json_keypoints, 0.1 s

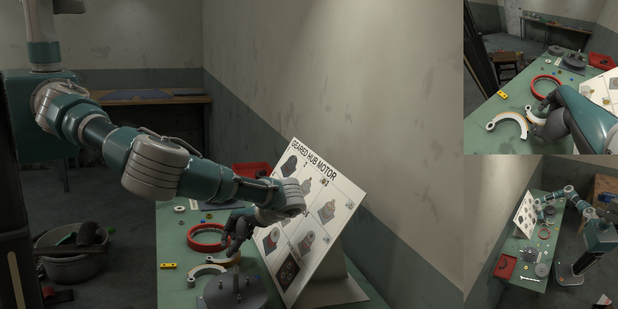R 371 -367 59, -46 8 -88, 19 98 -1, 16, tips 15 25 124, 15 68 126, 7 43 74, -10 40 66, -22 39 59. Base. Camera -41 -1104 585, 47 82 -32, 87 -50 1
{"arm": {"points": [426.9, -376.9, 164.4, 368.1, -384.5, 58.6, 374.8, -349.4, 58.4], "thumb": [15.0, 25.1, 124.3], "index": [15.1, 68.4, 125.7], "middle": [6.6, 43.2, 74.2], "ring": [-10.3, 40.1, 66.0], "little": [-21.7, 39.2, 59.3]}, "base": [0.0, 0.0, 0.000]}

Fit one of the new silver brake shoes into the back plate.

{"arm": {"points": [426.1, -375.5, 143.5, 367.1, -383.4, 37.8, 373.5, -348.5, 37.6], "thumb": [15.2, 25.0, 124.4], "index": [14.4, 68.3, 125.7], "middle": [6.5, 43.5, 73.7], "ring": [-10.4, 40.2, 66.2], "little": [-21.4, 39.5, 58.9]}}
